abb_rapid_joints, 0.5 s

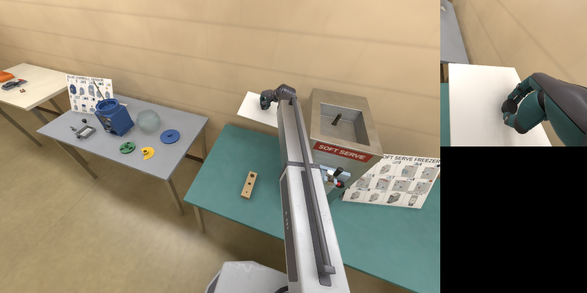R joints -13 93 291 21 -46 -34, 923 270 357, 24 7 -97, 76 60 23, 25, tips 15 26 122, 24 66 123, 6 66 122, -8 28 64, -17 31 57. Torso joints 704. Base. Head 21 48. Camera 28 200 961, 62 24 -75, 36 -93 0
MoveAbsJ [-13.2,93.3,291.4,20.9,-46.4,-34.3], vmax, fine, tool0;
g_MoveTo 25.0;
Set_thumb [15.2,25.8,121.8];
Set_index [23.9,65.9,122.9];
Set_middle [6.1,65.8,122.3];
Set_ring [-7.6,28.0,64.3];
Set_little [-16.9,30.9,56.6];
Set_torso [703.8];
Set_base [0.0,0.0,0.0];
Set_head [21.2,48.4];

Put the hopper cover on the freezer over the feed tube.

MoveAbsJ [-11.9,102.0,283.2,15.9,-50.0,-26.3], vmax, fine, tool0;
g_MoveTo 10.1;
Set_thumb [18.0,48.6,113.7];
Set_index [21.9,52.3,119.2];
Set_middle [5.8,55.3,118.3];
Set_ring [-7.7,28.0,63.1];
Set_little [-16.5,31.0,57.2];
Set_base [0.2,0.2,0.0];
